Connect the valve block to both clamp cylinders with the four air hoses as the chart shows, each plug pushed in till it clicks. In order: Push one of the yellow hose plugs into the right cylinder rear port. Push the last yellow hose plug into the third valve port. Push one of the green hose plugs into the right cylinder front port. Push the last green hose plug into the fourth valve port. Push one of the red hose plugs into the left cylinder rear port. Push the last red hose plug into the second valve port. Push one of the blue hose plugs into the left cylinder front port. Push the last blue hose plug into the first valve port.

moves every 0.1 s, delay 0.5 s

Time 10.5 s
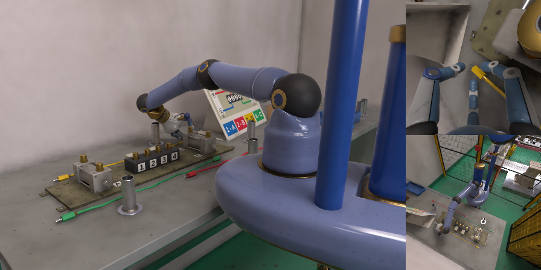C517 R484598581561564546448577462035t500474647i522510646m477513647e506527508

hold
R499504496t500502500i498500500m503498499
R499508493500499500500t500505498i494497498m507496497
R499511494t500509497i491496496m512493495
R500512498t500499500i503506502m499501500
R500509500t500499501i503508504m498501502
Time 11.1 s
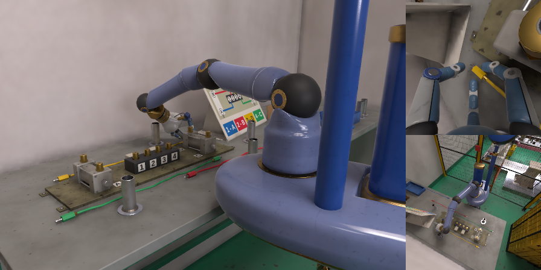C517 R484598581561564546449577462036t500474647i523513646m477513647e506526508

Rt500501502i507510506m495504503
Rt500503501
Rt500504501i506509504
Rt500505500
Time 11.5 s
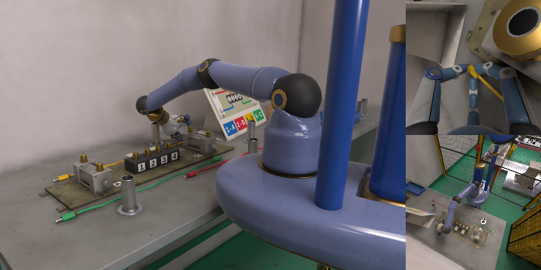C517 R483600579561564547449577461018t500480645i513502641m485509644e506526508

Rt500505500
Rt500506499
Rt500505500
Rt500505500
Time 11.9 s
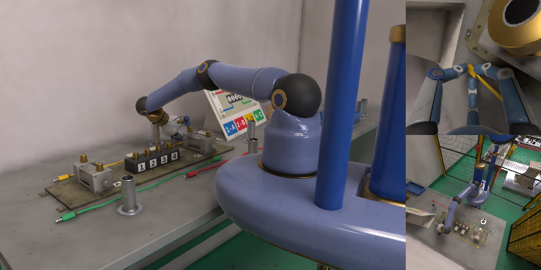C517 R483601579561564547449577461018t500480647i513502643m484507644e505527507

Rt500504500
Rt500502499i500505502m500502501
Rt500504497i496503500m504500499
hold
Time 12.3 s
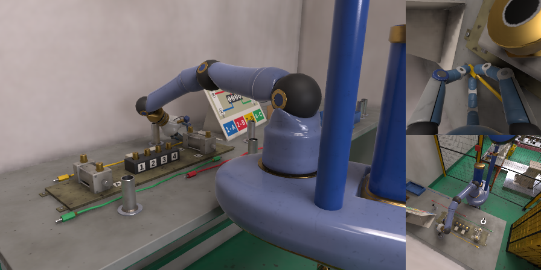C517 R483601579561564546449576461014t500486646i513502643m484507644e505527507

R501499500t500506497i497503500m505500499
R501492500
R501485501i496501499m506499498
R501482500t500503499i495500498
R500489500t500503499i494498498m506498498
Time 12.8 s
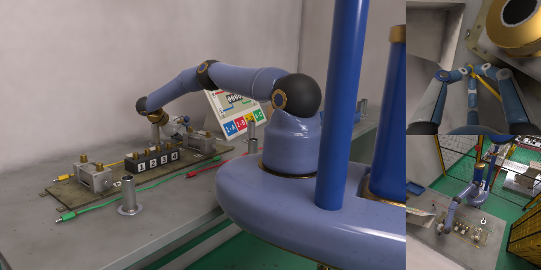C517 R483601579561564547449577461011t500488646i511502643m484506644e505527507

R500501500i493498497m506497498
Rt500503498i492497496m508497497
Rt500504498i491496495m508496496
Rt500504497m509496495
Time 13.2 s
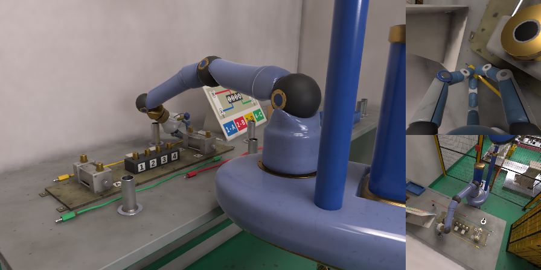C517 R483597579561564547449577461006t500494644i511505644m486507644e506524508

Rt500505498i489496494m510496495
Rt500504498i490496494
R500501500t500502499i491497495m508497496
R500504500
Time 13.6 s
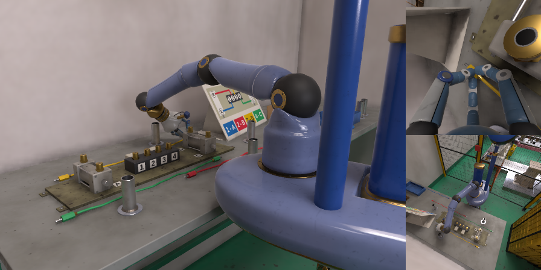C517 R483596579561564547449577461004t500496643i511505644m487506644e506523508

hold
R500501500500501500500
hold
hold
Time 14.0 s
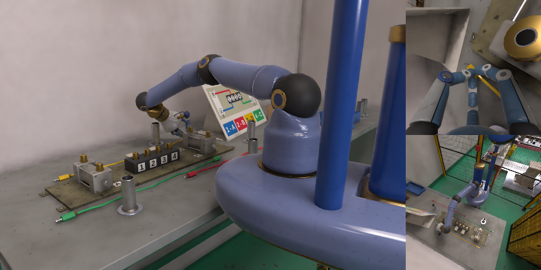C517 R483596579561564547449577461004t500497643i511505644m487506644e506523508

R500501501
R501501501t500499500i494498497m506499497
R501502501t500490502i502503500m500502500
R501504501500499500500t500481503i509507502m494506502
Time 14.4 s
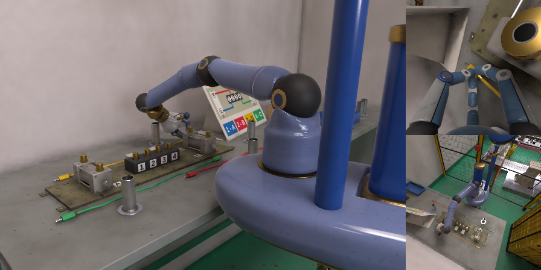C517 R483597579561564546449577462004t500496643i511504644m486506644e506524507

R501507500t500481503i511508502m492506502
R501509500m492505502
R500510500i507505502
R501511500t500503500i502504503m502499501
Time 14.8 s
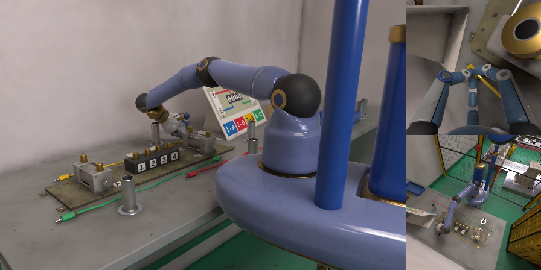C517 R483598580561564546449577461005t500495643i511504644m487506644e506525507

R502510499t500505500i500504503m503500501
Rt500505500i500504503m503502502
Rt500505500i504505503m500506502
R502506500t500505500
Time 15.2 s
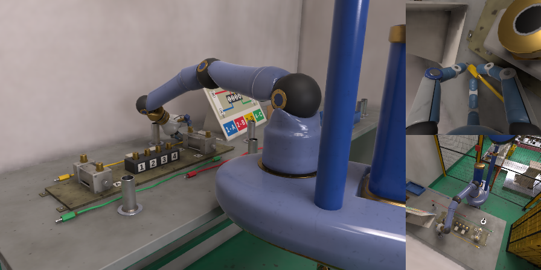C517 R483600580561564546449577461026t500476646i515505644m480511646e505526507

Rt500505500i505506502
Rt500505500
Rt500505500
Rt500501500i502505502m501506501
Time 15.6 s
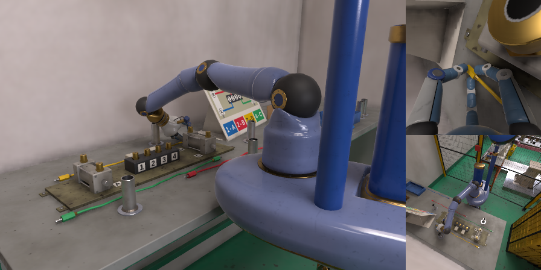C517 R483601580561564546449576461018t500480647i512504644m482504645e505527507

Rt500505497i496501499m508501498
Rt500510494i489496495m515497494
Rt500514492i485494491m520495491
R502504500i486495492m519496491
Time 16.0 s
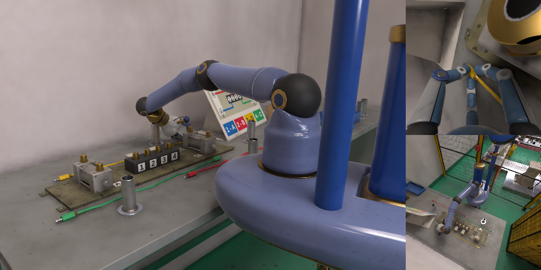C517 R483601580561564546449576461014t500486647i512504644m482504645e505527507

R502498500i487497493
R501491500t500511494i488499494m518495491
R500484500i487498493
R500482500t500502499i487497493m513497494
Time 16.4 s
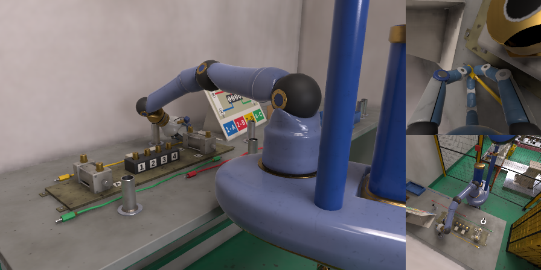C517 R483601580561564547449577461011t500488646i510502644m483504645e505527507

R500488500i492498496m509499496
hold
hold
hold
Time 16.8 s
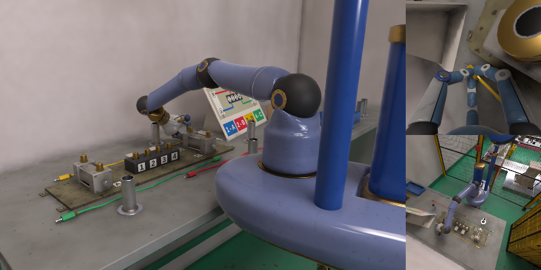C517 R484599580561564547449577461004t500494643i510503644m486503644e506526507

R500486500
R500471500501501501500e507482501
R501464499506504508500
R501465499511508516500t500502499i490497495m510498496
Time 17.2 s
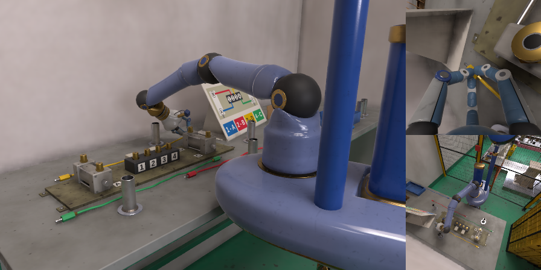C517 R484595580561564547449577461005t500494643i510503644m486504644e506522507

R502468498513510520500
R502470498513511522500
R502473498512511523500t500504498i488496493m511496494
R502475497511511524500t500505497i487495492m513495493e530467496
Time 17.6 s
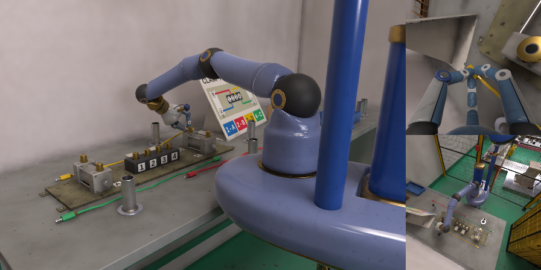C517 R483587580560565547447576463005t500494643i510503644m486504644e507518508

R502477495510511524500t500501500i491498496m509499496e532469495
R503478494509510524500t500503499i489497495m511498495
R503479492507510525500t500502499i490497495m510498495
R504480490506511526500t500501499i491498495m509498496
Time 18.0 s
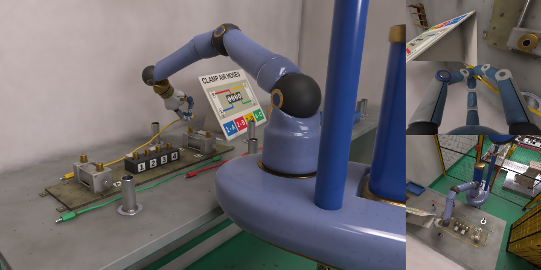C517 R484574579547571553423562486004t500494643i510503644m487504644e517501507

R505482489505511526500t500503499i489497494m510497495
R505483488504511525500t500504498i487496493m512496494e530476484
R505484486502511526500t500505497i486495491m514495492
R505486485501511526500
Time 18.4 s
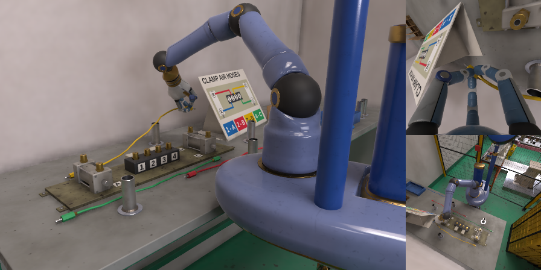C517 R484565577529575559405531506004t500494643i511503644m487505644e530487505

R506486484500511526500t500505497
R506487483499511526500
R507488482498511526500e523481475
R506489480497511526500
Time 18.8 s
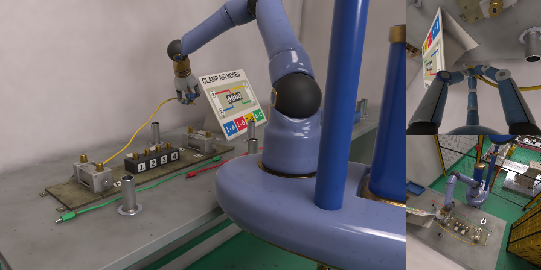C517 R485557572509578562403493523004t500495643i511503644m487505644e542475498

R506491479496511526500
R506495478495511526500
R506507480493511525500e510491482
R504520483492510522500e519504505
